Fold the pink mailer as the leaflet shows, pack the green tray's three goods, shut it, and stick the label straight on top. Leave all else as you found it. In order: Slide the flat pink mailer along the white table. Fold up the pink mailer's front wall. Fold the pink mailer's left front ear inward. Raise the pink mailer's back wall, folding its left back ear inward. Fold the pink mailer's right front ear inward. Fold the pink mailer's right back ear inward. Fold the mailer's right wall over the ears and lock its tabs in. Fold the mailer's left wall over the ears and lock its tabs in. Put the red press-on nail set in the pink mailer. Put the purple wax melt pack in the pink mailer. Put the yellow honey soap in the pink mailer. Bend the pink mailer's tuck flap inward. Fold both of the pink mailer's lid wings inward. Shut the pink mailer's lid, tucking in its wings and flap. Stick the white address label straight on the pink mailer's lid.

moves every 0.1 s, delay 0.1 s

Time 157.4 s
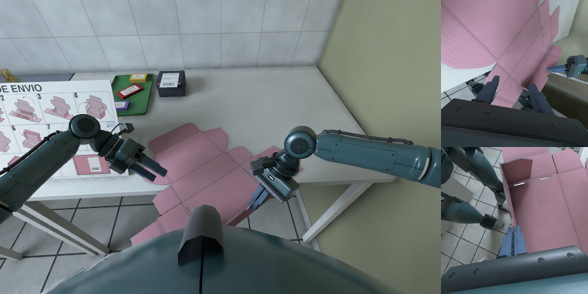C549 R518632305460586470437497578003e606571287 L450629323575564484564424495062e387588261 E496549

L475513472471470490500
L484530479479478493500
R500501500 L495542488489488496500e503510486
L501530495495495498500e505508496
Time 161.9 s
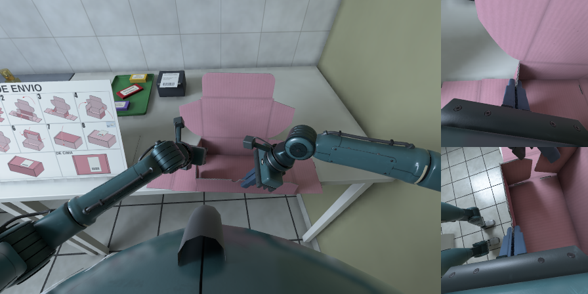C549 R512632326450586505508498600003e605572287 L480635359517570569597499477002e414601272 E496549

R497501507500506499500 L510502511504490500500
R498501504500503499500 L506503504508493499500
R500501502500501500500 L501505497511497498500e499509487
L499510496508500498500
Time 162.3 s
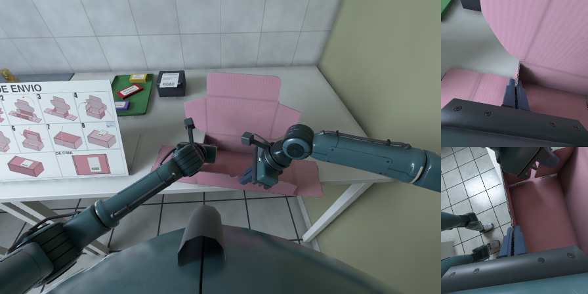C549 R512632328450586509514499599003e605573287 L483636361509561579599501488002e420604271 E496549

L499513498
L500513499
hold
hold
L499512499
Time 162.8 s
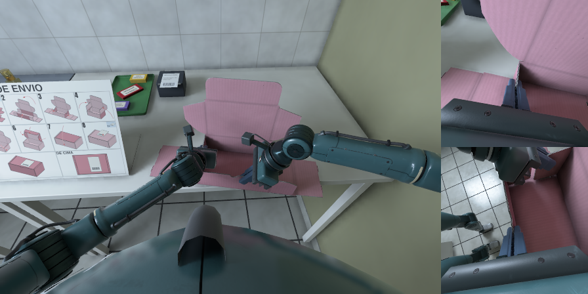C549 R512632328450586509514498599003e605573288 L483637361510558581599501487002e420605270 E496549

hold
hold
R500501500499500500522
hold
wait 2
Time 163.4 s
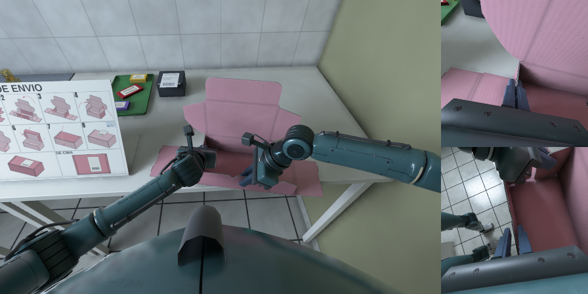C549 R512632328450586509514498599024e605573288 L483637361510558581599501487002e420605270 E496549

hold
hold
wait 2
R508490499500501499500
R523472495500503499500
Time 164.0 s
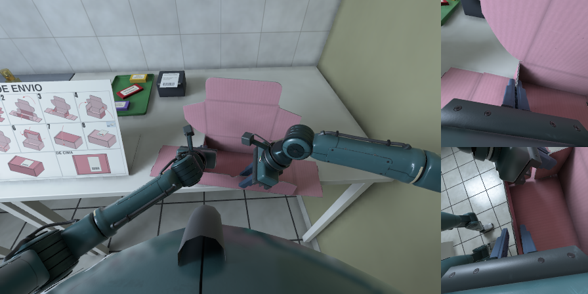C549 R513630328451587509515498599025e606572287 L483637361510558581599501487002e420605270 E496549

R538469488500508500500e532473476
R548482480499515499500
R550497477498520499476
R546506480498524499500
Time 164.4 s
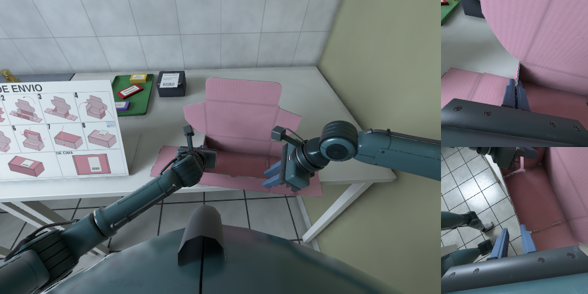C549 R532622320455587518535499594024e621561272 L483637361510558581599501487002e420605270 E496549

R536518487498521499500
R522533495499512499500
R512535505
R507524515
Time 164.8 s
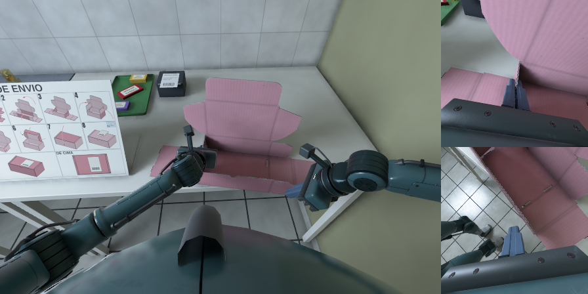C549 R544633317460588526554500584000e625560264 L483637361510558581599501487002e420605270 E496549

R505513521499498499500
R504505524498495498500
R501501525499494498500
R496500525499494498500
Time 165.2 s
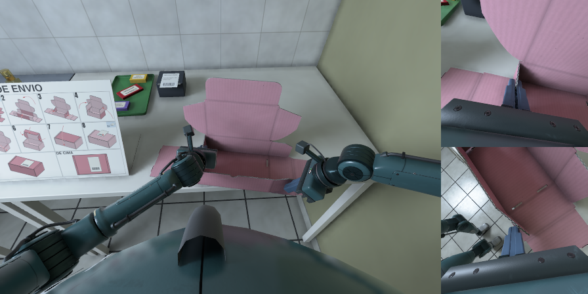C549 R545637327460589522549500587000e622563269 L483637361510558581599501487002e420605270 E496549

R490500523499494498500
R485500521499494498500
R481500517499492498500e484505523
R477500512499490498500
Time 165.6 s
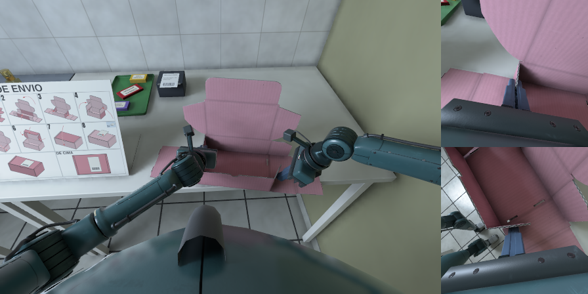C549 R539636336461591516539500592000e615566279 L483637361510558581599501487002e420605270 E496549

R475501506499488498500
R474501501499487498500
R475501494500488498500
R477501487500490498500
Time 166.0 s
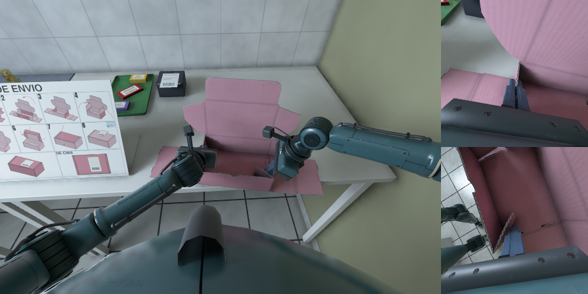C549 R528636335462592508521500598000e608569287 L483637361510558581599501487002e420605270 E496549

R484502487500492499500
R492501494
hold
R499501500499500500500
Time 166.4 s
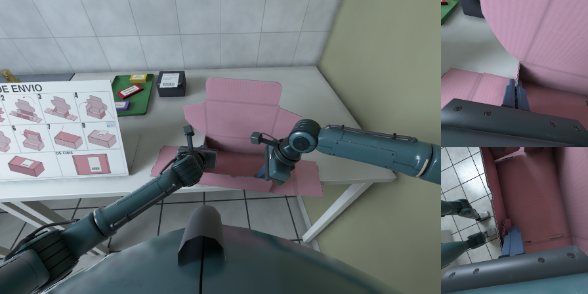C549 R524636332463593506514499599000e606570288 L483637361510558581599501486002e419605270 E496549

hold
hold
R509493505
R526480513
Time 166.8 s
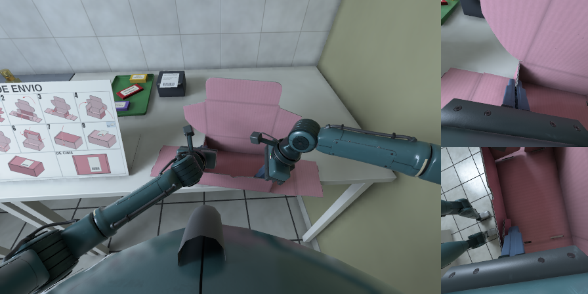C549 R525635332463593505514500599000e607569288 L483637361511558581599501486002e420605270 E496549

R537472517501500504500
R538472513501500511500
R537479513501500515500
R536488517502500517500
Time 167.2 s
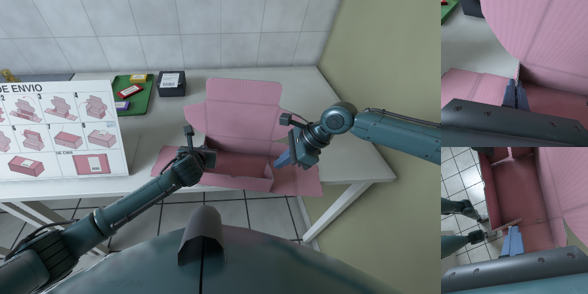C549 R541623339450586507514500599000e617562279 L483637361510558581599501486002e420605270 E496549

R535496523502500516500
R536502528501500514500
R534506533501500513500
R529510537502500512500
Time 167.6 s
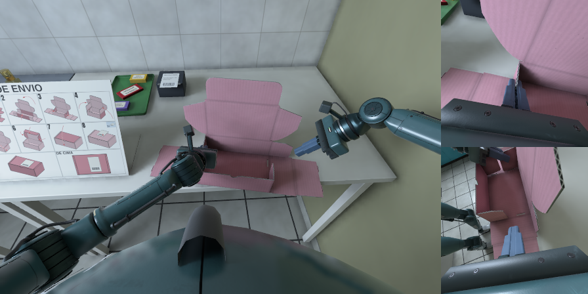C549 R557623351432572510514500599000e618565276 L483637361510558581599501486002e419605270 E496549

R520514537502500510500
R507517536501500508500
R496519534501500506500
R479525524501500503500e464513528
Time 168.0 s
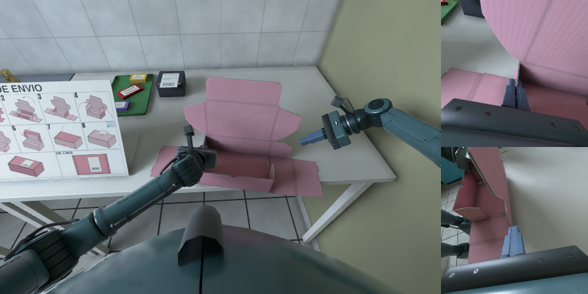C549 R562629367422562511514500599000e604573288 L483637361510558581599501486002e419605270 E496549

R465530512500500501500e471512518
R472521506e482509508
hold
hold
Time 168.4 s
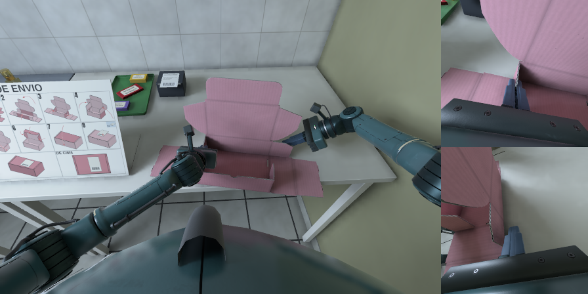C549 R552637370422561511514500599000e595577293 L483637361511558581599501486002e420605270 E496549

hold
hold
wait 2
R500502502
hold
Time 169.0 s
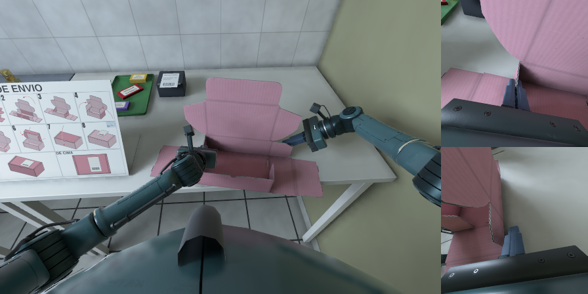C549 R552637370422561511514500599000e595577294 L483637361510558581599501486002e420605270 E496549

hold
hold
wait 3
R500501490500504498500
R500500479500508497500
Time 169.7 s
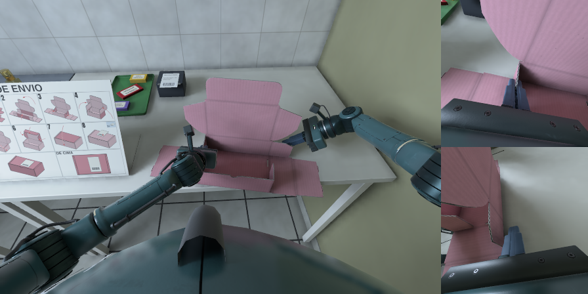C549 R551637370422562512515500599000e599577291 L483637361510558581599501486002e420605270 E496549

R499500476499512496500
R495500479499517495500
R492500482499520495500
R491500486498521496500e520480486
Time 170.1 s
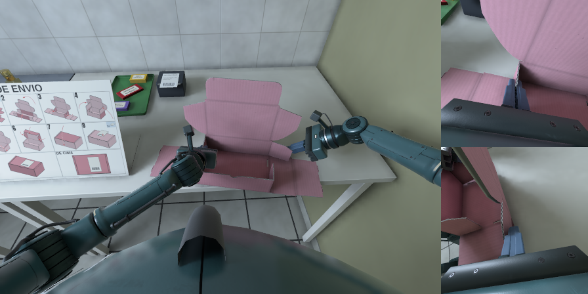C549 R550637360431567528537499593000e614572277 L483637361511558581599501486002e420605270 E496549

R491500490498521497500e514477495
R491500493498518498500e508481501
R491500495498515499500e503490502
R492500496498515499500e501500498
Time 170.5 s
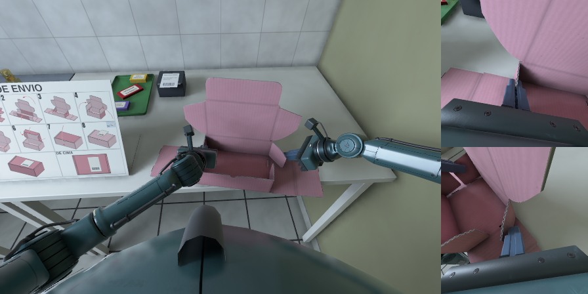C549 R547637355445571544562499579000e618565276 L483637361511558581599501486002e419605270 E496549

R491500497498515498500e499510495
R489500497497518497500e494523493
R487500498496523496500e489529495
R485500500495526496500
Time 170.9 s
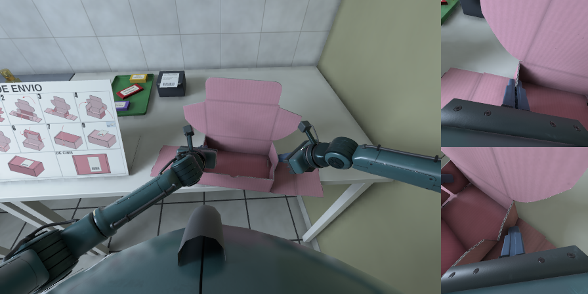C549 R542637353460575553579500561000e615573274 L483637361511558581599501486002e419605270 E496549

R482500503494526497500
R480500508494527498500
R480501512494527498500
R482501517495526498500
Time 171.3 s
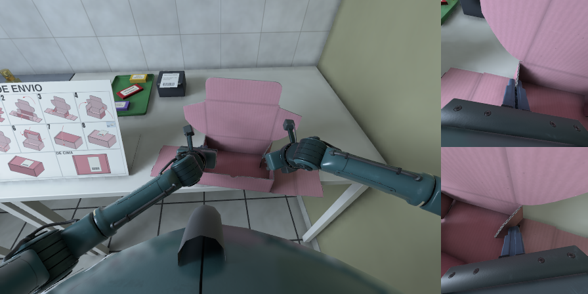C549 R534637354485581557597501525000e602584281 L483637361511558581599501486002e419605270 E496549

R485501523495525499500
R490501521496519500500
R495502510
R500501504500502500500
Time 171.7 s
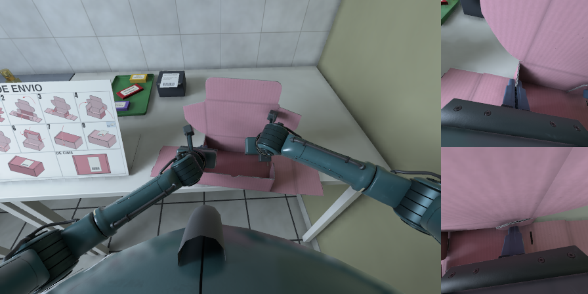C549 R528637362503585553600500495000e588589289 L483637361510558581599501487002e420605270 E496549

hold
hold
hold
R503491492501501500500
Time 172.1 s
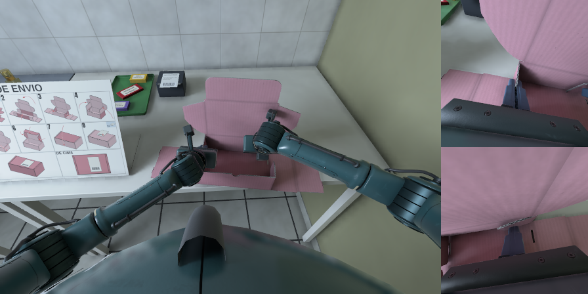C549 R528637362503585553600500494000e588589289 L483637361510558581599501487002e420605270 E496549

R508474475502504500500
R513464462503505499540e524492489
R516462458504505499540e526490487
R521473458506504499540e529492480
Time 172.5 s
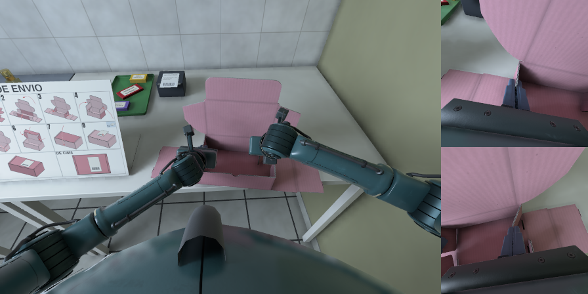C549 R533623347507582557599500488008e597586284 L483637361510558581599501487002e420605270 E496549

R529488459508502499540e535491470
R536500460509501498540
R538506461509500498533
R538512466509500498500
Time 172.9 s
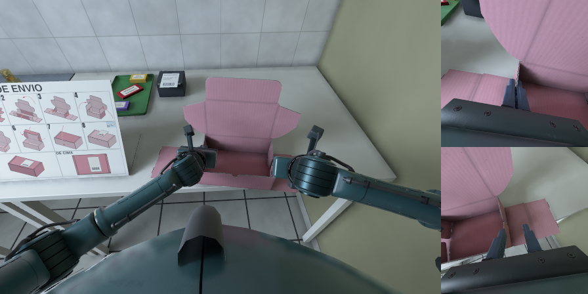C549 R548621329510573568599500485044e614580268 L483637361510558581599501487002e420605270 E496549

R539520471509500498500
R539526476508499499500
R539530479507499499500
R539533481507499498500
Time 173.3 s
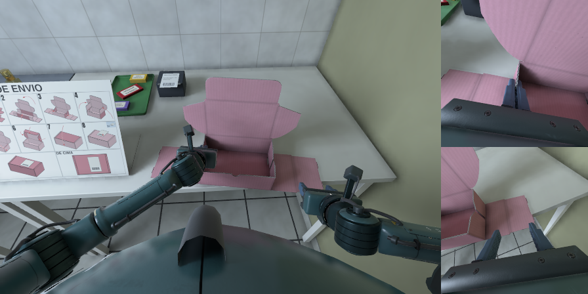C549 R565632318511564576599500485059e625569252 L483637361510558581599501487002e420605270 E496549

R539534483507499499500
R530526487505500499500
R514513494
R503503499501500500500
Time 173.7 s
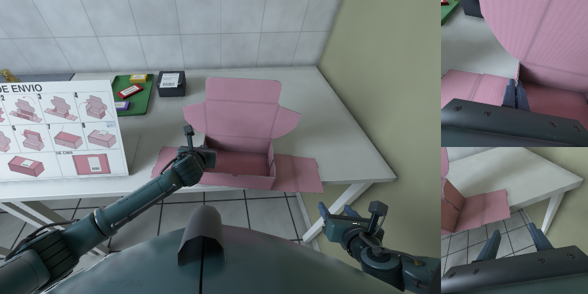C549 R578643312512557581599500485059e627565247 L483637361510558581599501487002e420605270 E496549

hold
hold
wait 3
R500500502
hold
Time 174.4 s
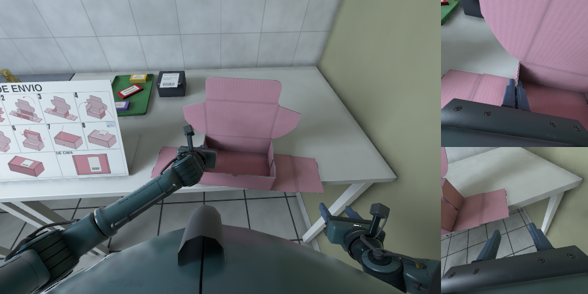C549 R578642312512557581599500485059e628565247 L483637361510558581599501487002e420605270 E496549

hold
hold
R508519518499498500500
R515537535499496500500e493516511
R513535542499497500500
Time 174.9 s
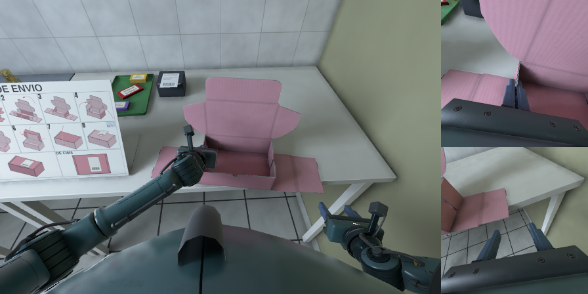C549 R580648317510557581599500487059e626568249 L483637361510558581599501487002e420605270 E496549

R508522541
R503496529
R498472516
R494461508
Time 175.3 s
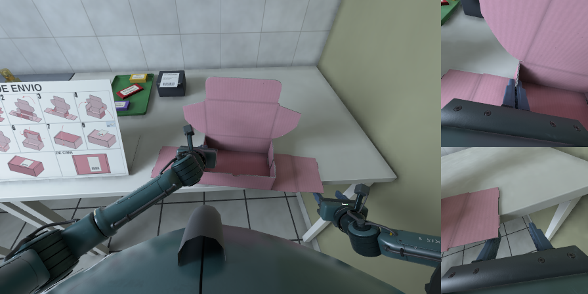C549 R583651332508558581599500489059e625570253 L483637361510558581599501487002e420605270 E496549

R491458507499500500500
R487460507498500500500
R482464507496500500500
R477469509494501500500
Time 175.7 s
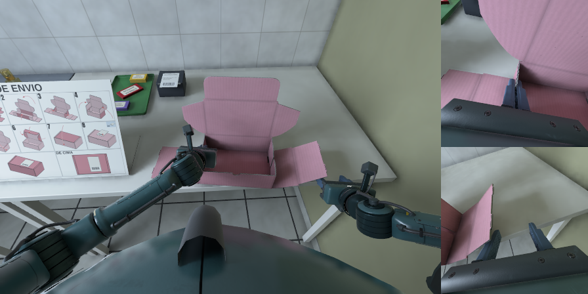C549 R578633334508560580600500490059e627563254 L483637361510558581599500488002e420605270 E496549

R472474510492501501500e494504518
R468478512491501503500
R466482514490500505500
R463487516490500507500
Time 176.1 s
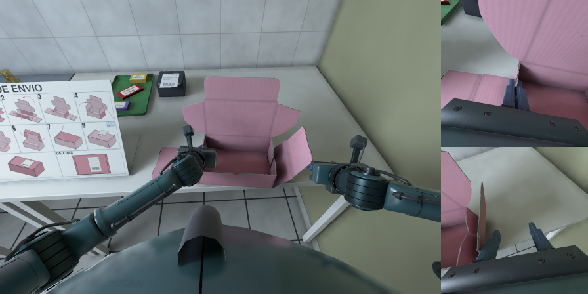C549 R565622338506569572599502490059e624566263 L483637361510558581599500488002e420605270 E496549

R460492517490500510500
R458499516491499513500
R461504514493499515500
R475504508496499510500
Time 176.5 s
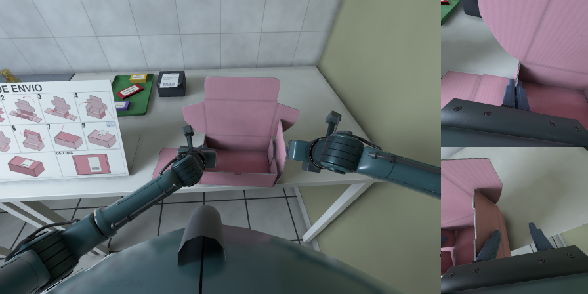C549 R547619345493578562598517490059e615574273 L483637361510558581599500487002e420605270 E496549

hold
hold
R498500502501500501500
hold
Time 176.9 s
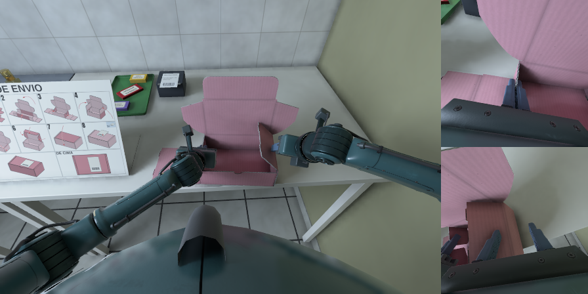C549 R543620346488579560597522490059e614574274 L482637361510558581599500488002e420605270 E496549

hold
R499501501
hold
R497502502500499501500
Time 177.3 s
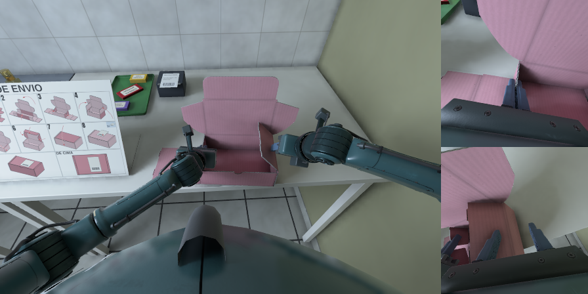C549 R543620346488579560597522490059e614574274 L483637361510558581599500488002e420605269 E496549

R488509509499496505500e496501505
R478515516497493509493
R475518514496494507500
R478519507496497501500
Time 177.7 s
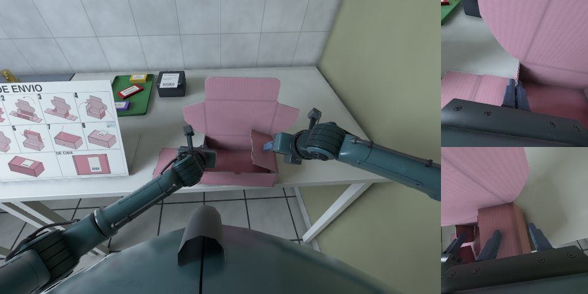C549 R535624351476580555595531496052e611577277 L483637361510558581599501487002e420605270 E496549

R486520504497499492500
R495521503499500486500
R498523503500500484500
R503525504500500485500
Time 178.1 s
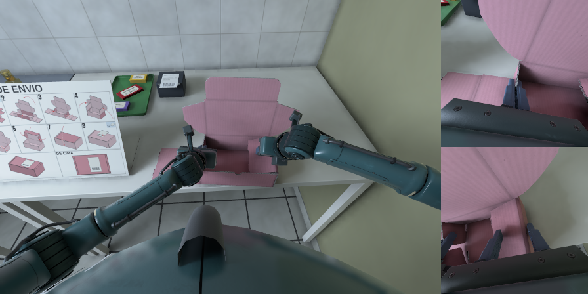C549 R533631352492584554599512496052e602581284 L483637361510558581599501487002e420605270 E496549

R509522504500499489500
R515518503500500493493
R513514503501500496500
R509511504501500498480
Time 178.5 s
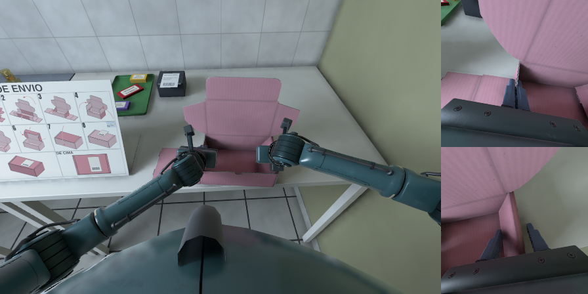C549 R537639353501584555600500497045e600583284 L483637361510558581599501487002e420605270 E496549

R504508503
R502505502501500500472
R501502501
R501500500
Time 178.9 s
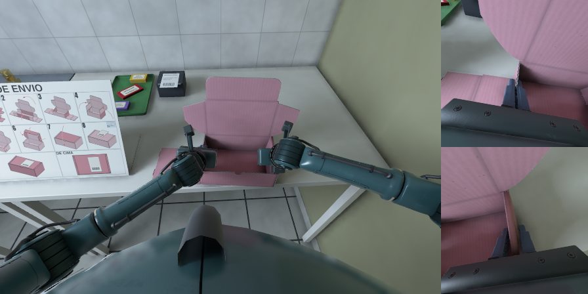C549 R538640354501583556600500497013e601584283 L483637361510558581599501487002e420605270 E496549

R501499500
R499498501
R499497501
R499496501500500499497
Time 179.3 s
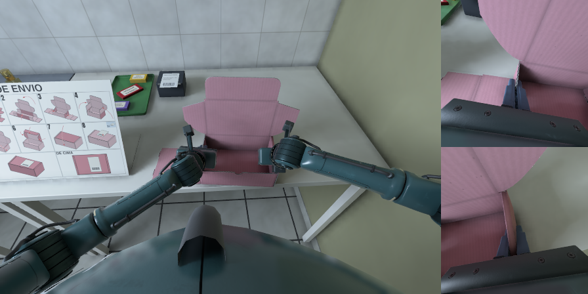C549 R538640354502583555600500496009e601584283 L483637361510558581599500487002e420605270 E496549

Re501496503
hold
hold
hold
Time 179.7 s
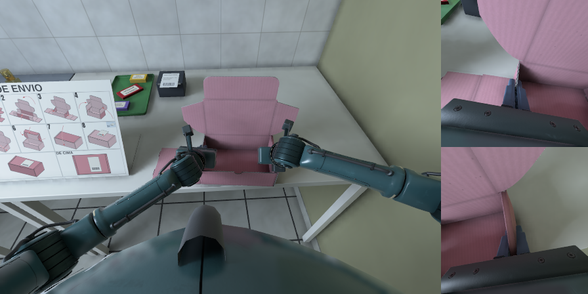C549 R538639354503583555600499496009e601583284 L483637361510558581599500487002e419605269 E496549

hold
R500508501
R500516501
R500520500500499500500 L500506498
R500523500 L500501498
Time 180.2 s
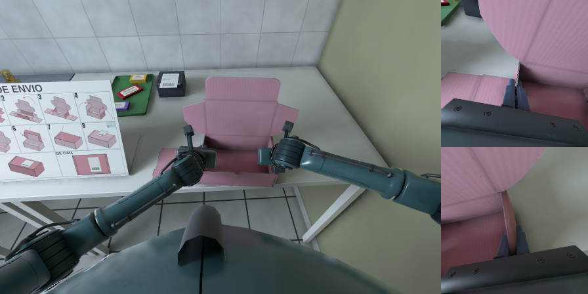C549 R538640355501583556600501496009e601583284 L482637362509558581599501488002e420605270 E496549

R500525500 L501499499
R501524499499500498506
hold
R501521499499500498490 L502501500499501499540
